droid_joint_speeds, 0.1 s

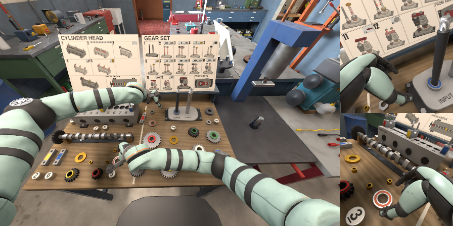R joints 50 2 -67 100 37 -83 107, 335 217 40, -17 47 -87, 94 34 0, 37, tips 13 5 105, 12 73 105, 5 37 62. L joints 81 46 -79 88 66 -45 98, 610 36 109, 0 -51 -86, -100 0 0, 33, tips 13 -8 104, 13 -70 105, 5 -37 62. Torso joints 245. Base. Head -1 41. Camera 142 -1 549, 66 -2 -75, -2 -100 0

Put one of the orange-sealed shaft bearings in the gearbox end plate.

[-0.01, -0.08, -0.09, -0.19, -0.13, 0.16, -0.01, 0.54, 0.000, 0.000, 0.000, 0.000, 0.000, 0.000, 0.000, 0.000, 0.000, 0.00, 0.00, 0.00, 0.00, 0.00, 0.00, 0.00, 0.59, 0.000, 0.000, 0.000, 0.000, 0.000, 0.000, 0.000, 0.000, 0.000, -0.001, 0.000, 0.000, 0.00, 0.00, 0.00]
